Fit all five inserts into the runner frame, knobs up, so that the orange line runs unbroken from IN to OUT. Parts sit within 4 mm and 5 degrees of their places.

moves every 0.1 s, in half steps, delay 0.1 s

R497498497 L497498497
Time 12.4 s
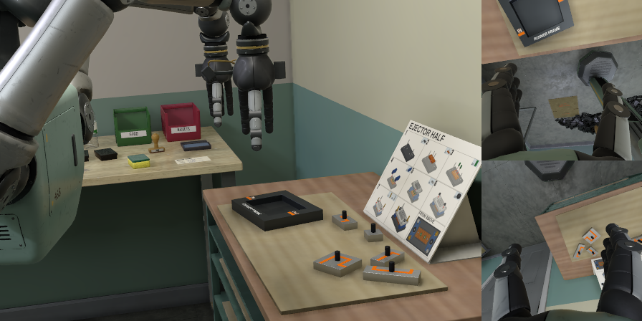C514 R504566571500600500503500600126t500425645i523574647m500574647r477574647e451494511 L482577686500600501497501400126t500576645i523426647m500426647r477426647e408493663

B501502501
B502508505
B504516510
B507524515
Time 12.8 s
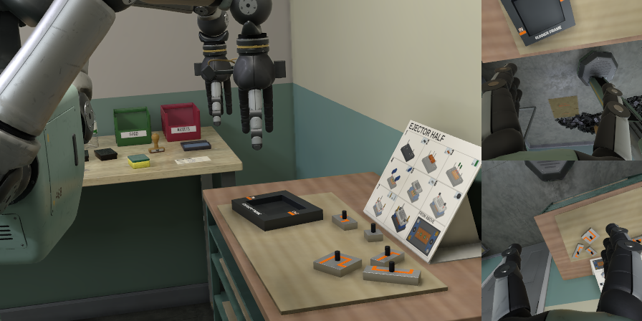C514 R504566575500600501502499600126t500425645i523574647m500574647r477574647e453494516 L481576690500600501499501400126t500576645i523426647m500426647r477426647e408493667

B509532520
B511539524
L499500504 B512544527
B513549531
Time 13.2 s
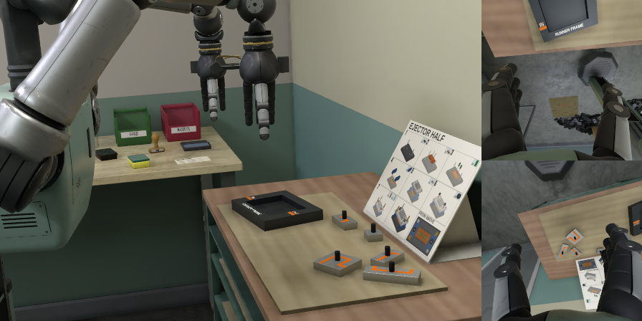C514 R508566601500600500494500600126t500425645i523574647m500574647r477574647e460494537 L476577714499600501506501400126t500576645i523426647m500426647r477426647e404493685

B513553533
B514557535
B515559536
B516561538
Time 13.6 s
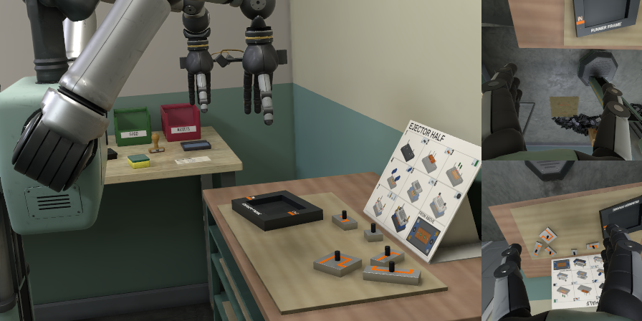C514 R508566638500600500484500599126t500425645i523574647m500574647r477574647e467494570 L464577747500600501517501401126t500576645i523426647m500426647r477426647e396493710

B515560538
B515559537
B515556535
B514553532
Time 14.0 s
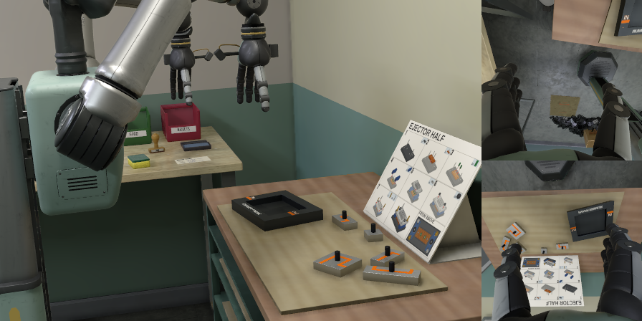C514 R504566678500600500473500596126t500425645i523574647m500574647r477574647e472494605 L448577782500600500528500404126t500576645i523426647m500426647r477426647e385493737

B512548530
B511544528
B510537524
B509532519
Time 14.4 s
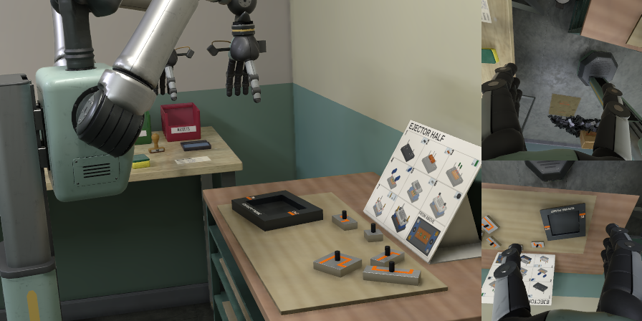C514 R497566710500600500464500593126t500425645i523574647m500574647r477574647e472494631 L432577808500600500537500407126t500576645i523426647m500426647r477426647e374493755

B507524514
B505516510
B502507505
hold
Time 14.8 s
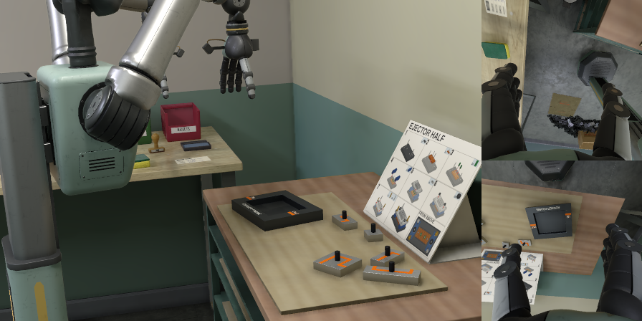C514 R495566719500600500462500592126t500425645i523574647m500574647r477574647e472494642 L428577815499600500539500408126t500576645i523426647m500426647r477426647e370493763

hold
hold
hold
hold
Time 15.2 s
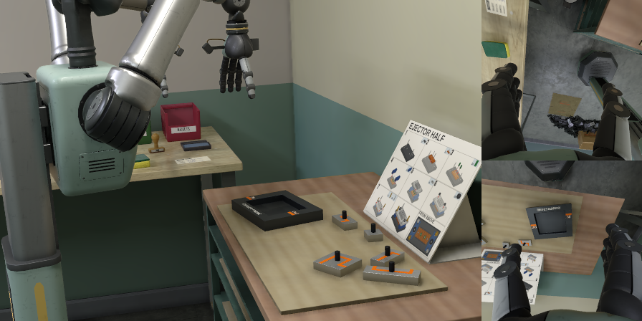C514 R495566717500600500462500592126t500425645i523574647m500574647r477574647e472494642 L428577813499600501539501408126t500576645i523426647m500426647r477426647e370493763

hold
hold
hold
hold
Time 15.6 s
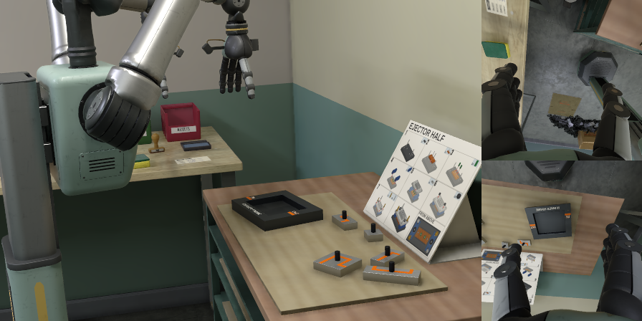C514 R495566718500600500462500592126t500425645i523574647m500574647r477574647e472494642 L428577814499600500539501408126t500576645i523426647m500426647r477426647e370493763

Ri500506498r500506498 L499498498
R498500499i500516492r500516492 L498500499
Ri500516492r500516492
Ri500522486r500522486
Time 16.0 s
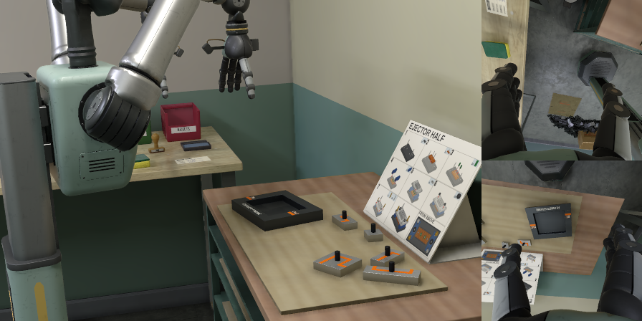C514 R495566718500600500462500592126t500425645i523589640m500574647r477589640e472494642 L428577814499600500539501408126t500576645i523426647m500426647r477426647e370493763

hold
Ri500509493r500509493
Ri500504496r500504496
hold
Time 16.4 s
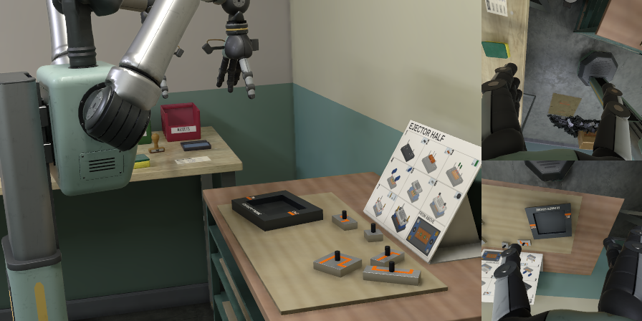C514 R495566718500600500462500592126t500424645i523600631m500574647r477600631e472494642 L428577814499600500539501408126t500576645i523426647m500426647r477426647e370493763

R500500494t500502500m500498500
R504506485500504500500t500506500m500495500
R510514472500508500500t500509500m500492500
R518526447500512500500t500510500m500490500
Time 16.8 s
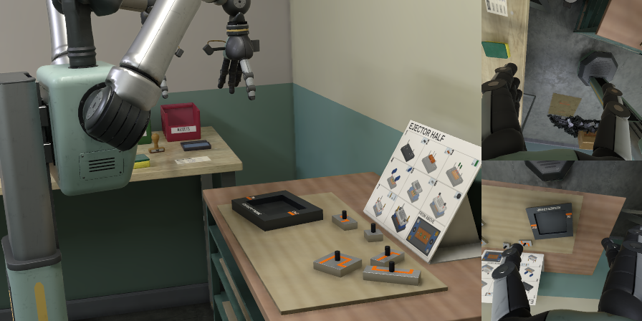C514 R497568714500600500465500594117t500432645i523599633m500567647r477599633e475494639 L428577814499600500539500408126t500576645i523426647m500426647r477426647e370493763

R530538425500518500500t500510500m500490500
R539546409500524500500t500508500m500490500
R543552400500528500500t500507499m500489499e562518415
R542554397500528500500t500506499m500489499e554522413
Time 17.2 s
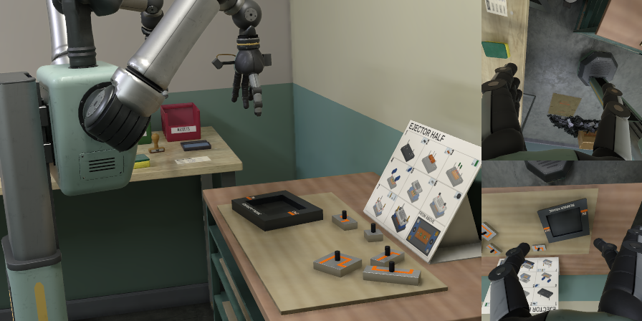C514 R505578697500600500481500598097t500440646i523599633m500555647r477599633e489497622 L428577814499600500539501408126t500576645i523426647m500426647r477426647e370493763

R540554397500528500500t500506500m500489500e550526414
R541554399500526500500t500507500m500490500e540530418
R543554400500526500500t500508500m500489500e534532420
R544554398500528500500t500509500m500489500e530534419
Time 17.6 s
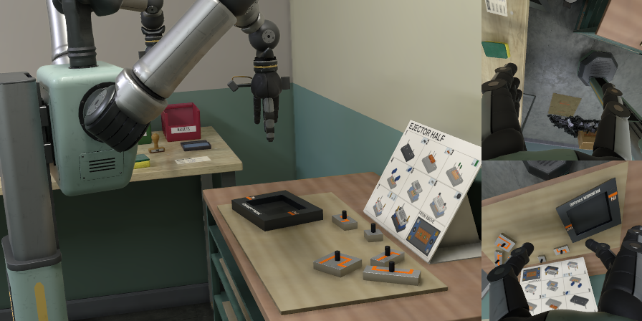C514 R515590675500600501502499600077t500447645i523599633m500542646r477599633e498503602 L428577814499600500539500408126t500576645i523426647m500426647r477426647e370494763

R542554397500528500500t500509499m500488500e523534421
R542554397498528499500t500509499m500488500
R544554398498528499500t500509500m500488500
R544554398500528500500t500509500m500495500
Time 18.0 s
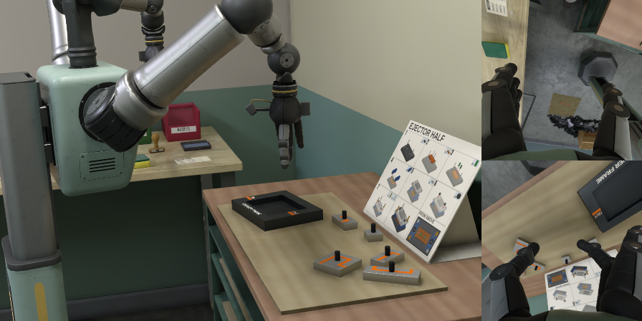C514 R525602653500600500523500597053t500457645i523599633m500528647r477599633e502512584 L428577814499600500539501408126t500576645i523426647m500426647r477426647e370493763

R544556398500528500500t500510500m500496500e502540428
R542556397500526500500t500511500e499540434
R541552399498526499500t500512500e496540437
R544554398498528499500t500504499i500504497m500492498r500504497e495542441
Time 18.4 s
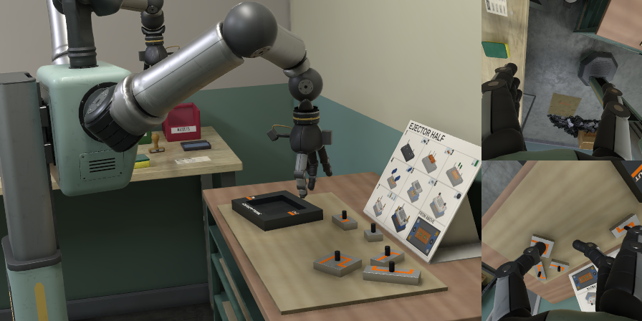C514 R535615631499600500543500590038t500469645i523599633m500524646r477599633e502521568 L428577814499600500539501408126t500576645i523426647m500426647r477426647e370493763

R542554404501528498500t500514496i500501499m500475491r500501499e493542447
R534554420501522498500t500502500i500504497m500501500r500504497e497544458
R525552436498516499500t500502500m500503501e502550468
R517544459498512499500t500499502m500513504e505542481
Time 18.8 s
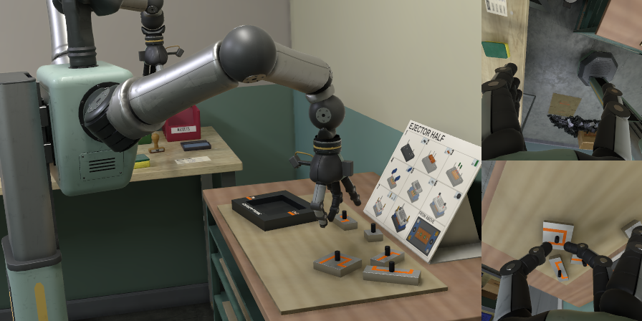C514 R543628612499600500559500581025t500475644i523602630m500518645r477602630e501532557 L428577814499600500539501408126t500576645i523426647m500426647r477426647e370493763

R510532478m500507502
R503520490501502498500t500500501
R499510498i500502498r500502498
R498504499
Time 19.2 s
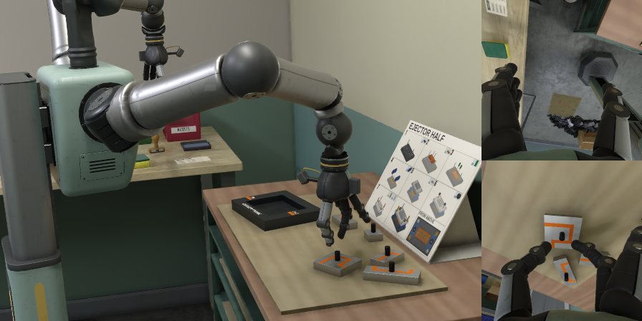C514 R545633610500600501561500580031t500474645i523601631m500523646r477601631e502535555 L428577814499600500539501408126t500576645i523426647m500426647r477426647e370494763

hold
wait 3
R496498499
R494496498
hold
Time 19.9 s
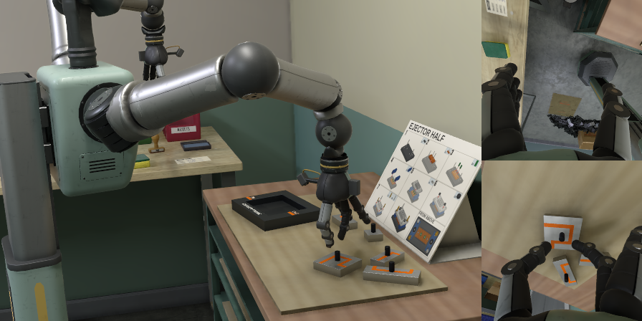C514 R544633610500600500561500580031t500474645i523601631m500523646r477601631e501535555 L428577814499600500539501408126t500576645i523426647m500426647r477426647e370494763

R499498498
hold
Ri500502498r500502498
R500508500t500504500m500497500
R504520499t500505500m500495500e510520503
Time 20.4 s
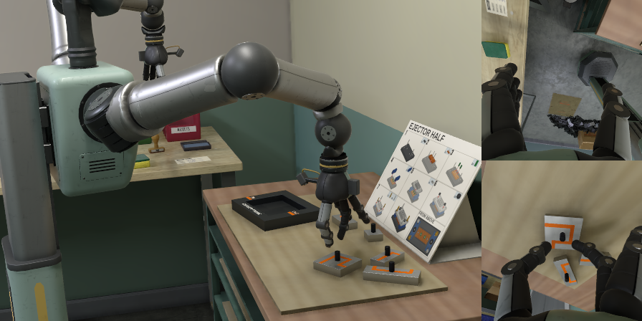C514 R544633610500600501561500580031t500475645i523601631m500523646r477601631e502536555 L428577814499600500539501408126t500576645i523426647m500426647r477426647e370494763

R505530497499500498500t500505500e512530501
R503534497t500505500m500495500e510522503
R501526498t500505500m500495500
R498518499t500505500m500495500
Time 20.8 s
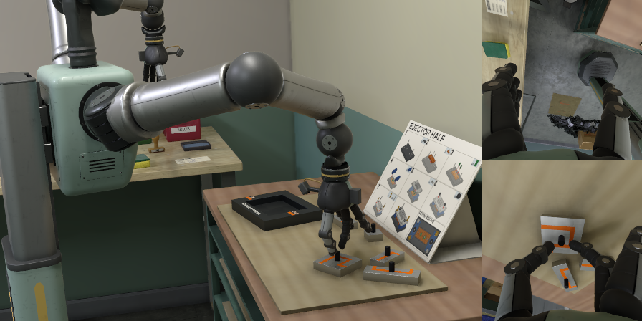C514 R546640610501600500561500580020t500480645i523600631m500518646r477600631e504540555 L428577814499600501539501408126t500576645i523426647m500426647r477426647e370493763

R498508499t500505500m500495500
Rt500505500m500495500
Rt500505500m500495500
Rt500501500m500495500
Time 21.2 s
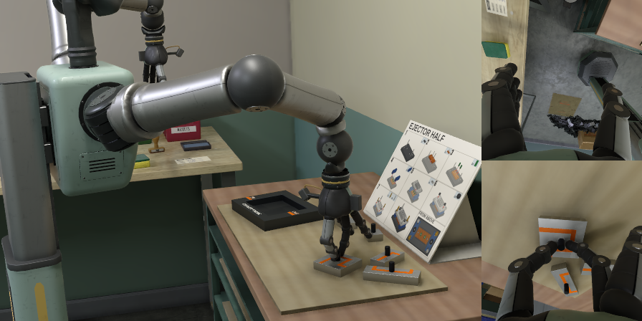C514 R546641610501600500561500580008t500485645i523600631m500512647r477600631e504541555 L428577814499600500539501408126t500576645i523426647m500426647r477426647e370493763

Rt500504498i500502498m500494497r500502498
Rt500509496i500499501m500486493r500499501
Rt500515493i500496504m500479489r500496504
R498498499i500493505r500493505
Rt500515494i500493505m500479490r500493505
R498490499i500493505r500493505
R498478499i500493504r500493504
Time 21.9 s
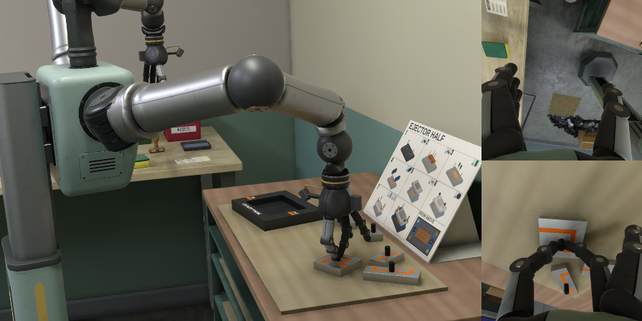C514 R545641610501600500561500580006t500487645i523593637m500511646r477593637e504541555 L428577814499600500539501408126t500576645i523426647m500426647r477426647e370493763

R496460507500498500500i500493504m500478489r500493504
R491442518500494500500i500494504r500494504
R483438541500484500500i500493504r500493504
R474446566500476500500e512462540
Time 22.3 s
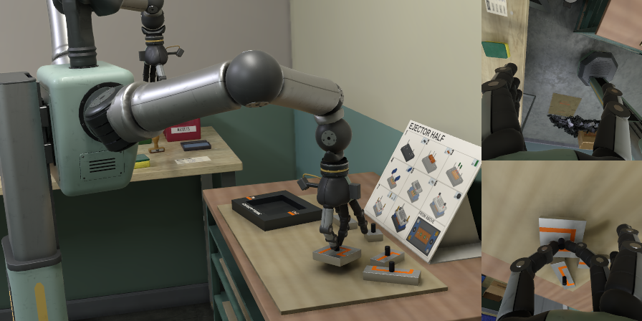C514 R544632613501600500558499582006t500487645i523585642m500511646r477585642e503537557 L428577814499600501539501408126t500576645i523426647m500426647r477426647e370493763

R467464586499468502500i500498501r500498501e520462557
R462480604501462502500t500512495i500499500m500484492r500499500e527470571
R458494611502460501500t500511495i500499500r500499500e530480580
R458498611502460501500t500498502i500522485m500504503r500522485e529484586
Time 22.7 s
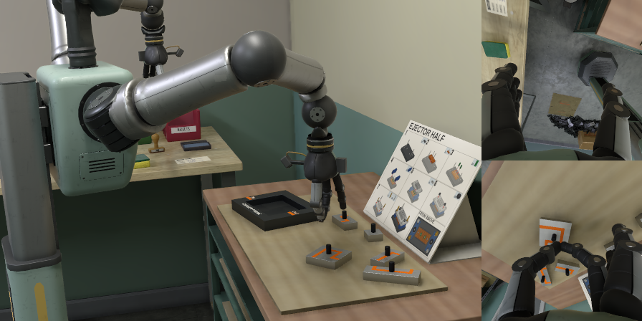C514 R536625636501600500531499595000t500492643i523580644m500504644r477580644e508530571 L428577814499600500539501408126t500576645i523426647m500426647r477426647e370493763

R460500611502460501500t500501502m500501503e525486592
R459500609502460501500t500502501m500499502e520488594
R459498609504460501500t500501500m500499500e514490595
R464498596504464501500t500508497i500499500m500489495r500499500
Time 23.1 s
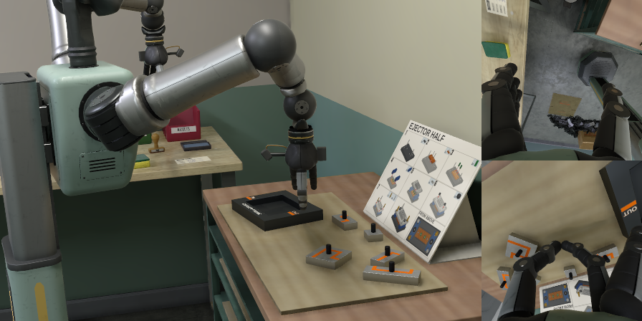C514 R528625658500600501505499600000t500491645i523602630m500506647r477602630e513526592 L428577814499600501539501408126t500576645i523426647m500426647r477426647e370493763

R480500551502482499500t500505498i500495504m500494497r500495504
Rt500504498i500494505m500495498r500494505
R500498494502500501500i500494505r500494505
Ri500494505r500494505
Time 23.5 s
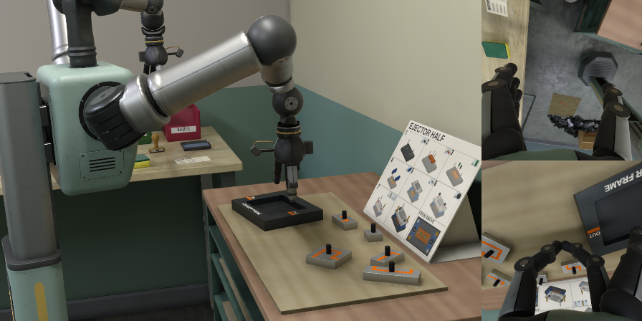C514 R525626668500600502493498600000t500492645i523597634m500506646r477597634e513526598 L428577814499600500539501408126t500576645i523426647m500426647r477426647e370493763

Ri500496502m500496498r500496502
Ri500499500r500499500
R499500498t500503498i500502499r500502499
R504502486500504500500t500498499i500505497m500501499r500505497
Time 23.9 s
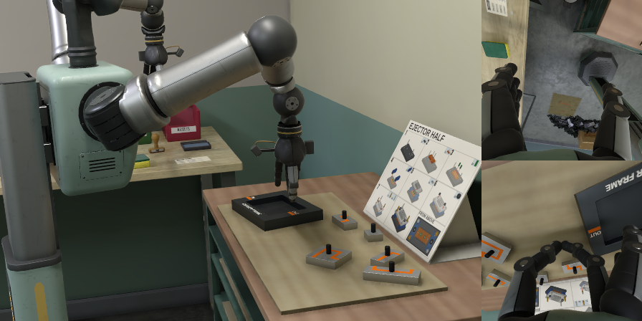C514 R525625668500600502492498600000t500492645i523593637m500506646r477593637e513526598 L428577814499600500539501408126t500576645i523426647m500426647r477426647e370493763

R508504469500508500500t500488500i500506495m500512500r500506495
R517510443500516500500t500483501i500507494m500518501r500507494
R527514420500526500500t500485501i500504496m500516501r500504496
R534518402498532499500i500506494r500506494e493516426
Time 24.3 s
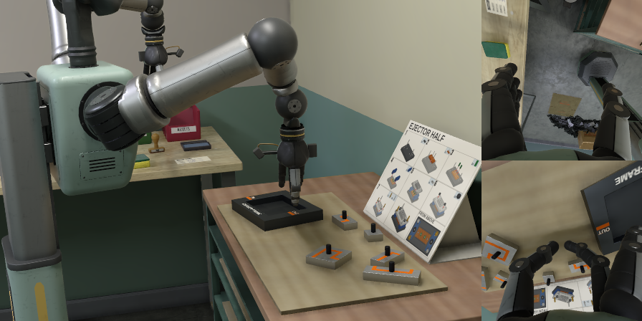C514 R528627660500600502502498600020t500481645i523598633m500518647r477598633e513529588 L428577814499600500539501408126t500576645i523426647m500426647r477426647e370493763

R538522388498534499500i500504496r500504496e486518420
R538522388498534499500t500499500m500501500e483522417
R537520390498534499500e481524425
R531516405498530499500e481520439
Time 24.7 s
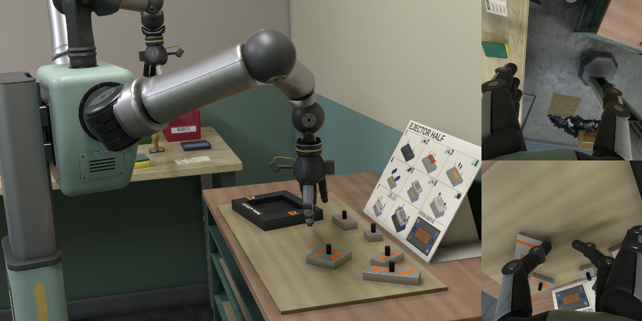C514 R536632636500600501527499596032t500474645i523599633m500524647r477599633e509534569 L428577814499600500539501408126t500576645i523426647m500426647r477426647e370493763

R524514426498524499500 L499498498
R515510450499516498500
R508506469499508498500
R502502486498504499500
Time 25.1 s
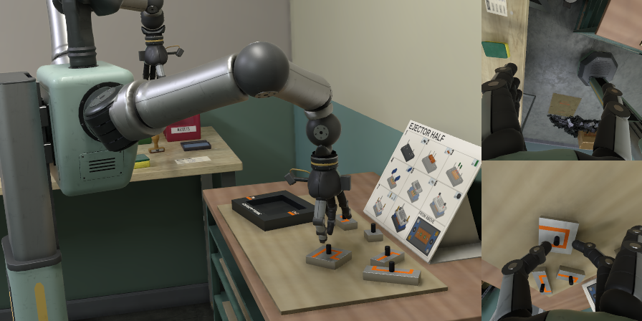C514 R542635621501600500543499590032t500475645i523599633m500524647r477599633e506537561 L428577814499600500539501408126t500576645i523426647m500426647r477426647e370493763

R501498496
R500498500500500500500
hold
R496500499t500503500m500498500
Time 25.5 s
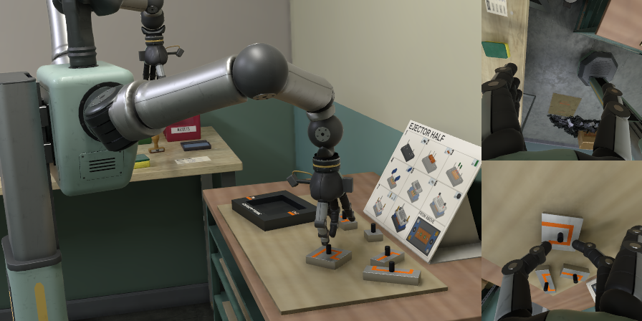C514 R542635621501600500543500590032t500475645i523599633m500524647r477599633e506537561 L428577814499600500539501408126t500576645i523426647m500426647r477426647e370493763

R497508497t500506500m500495500
R497516497t500506500m500495500
R499522498t500506500m500495500
R499522498t500506500m500495500
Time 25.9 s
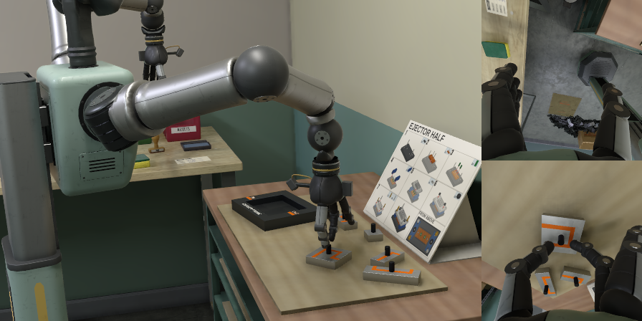C514 R542639620501600500543500590021t500480645i523599633m500519647r477599633e507538562 L428577814499600500539501408126t500576645i523426647m500426647r477426647e370493763

R499516498t500506500m500495500
R498508499502500499500t500506500m500495500
Rt500506500m500494500
R498500499t500501500m500494500
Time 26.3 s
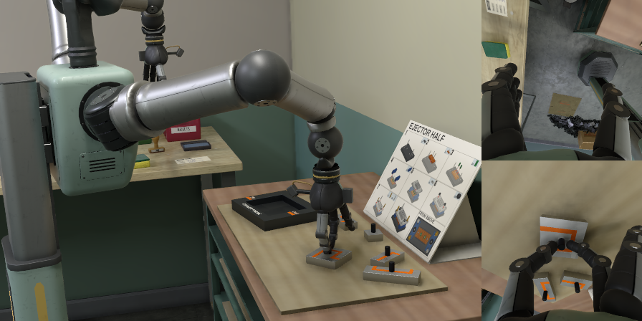C514 R542641620501600501544499590009t500486646i523599633m500514647r477599633e507540561 L428577814499600500539501408126t500576645i523426647m500426647r477426647e370493763

Rt500502499m500498499
Rt500509496i500503498m500489495r500503498
Rt500516493i500499500m500480490r500499500
Rt500519491i500496503m500474486r500496503
Ri500494505r500494505
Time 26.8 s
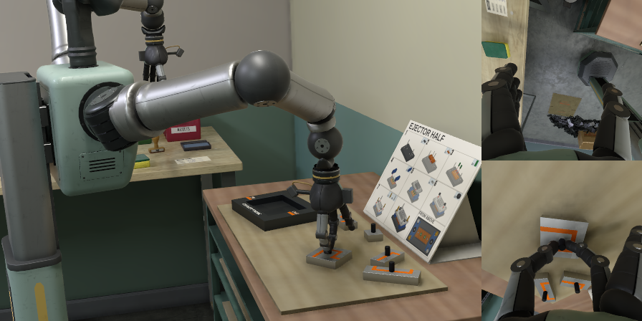C514 R542641620501600501543499590006t500488645i523597633m500512646r477597633e507540561 L428577814499600500539501408126t500576645i523426647m500426647r477426647e370493763

Ri500494505m500474486r500494505
R498496499i500493505r500493505
R498486499
R498472501
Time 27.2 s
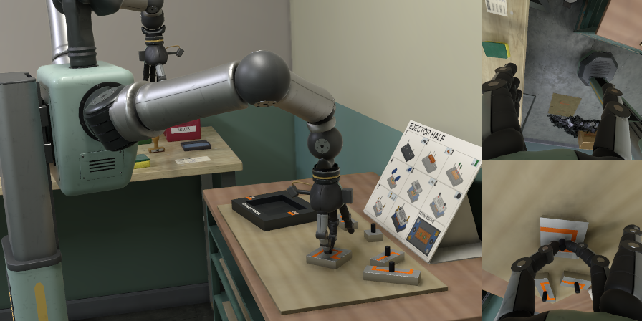C514 R542640621501600501543499590005t500489645i523590639m500512646r477590639e507540561 L428577814499600500539501408126t500576645i523426647m500426647r477426647e370493763

R493452511500496500500i500496502r500496502e497472512
R489438526500490500500i500496503r500496503
R480440553500482500500i500495503r500495503
R471454577500474500500
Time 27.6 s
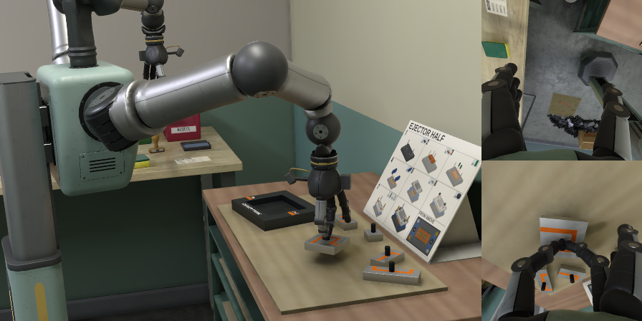C514 R540629627501600501536498593005t500489645i523586642m500512646r477586642e506533564 L428577814499600501539501408126t500576645i523426647m500426647r477426647e370493763

R466470597500466500500i500501499r500501499
R461486608501462502500i500500499r500500499e524474589
R458494611501460502500i500499500r500499500
R460496613502460501500i500497502r500497502
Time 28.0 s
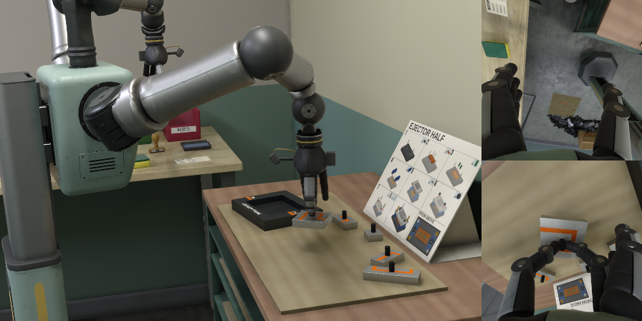C514 R532625650500600501509499600005t500489645i523584642m500512646r477584642e511528582 L428577814499600500539501408126t500576645i523426647m500426647r477426647e370493763

R458498613502460501500i500495502r500495502
R458498611502460499500e507492605
R460498611502460499500i500498501r500498501e499490605
R458498611502460501500i500498501r500498501e493494606
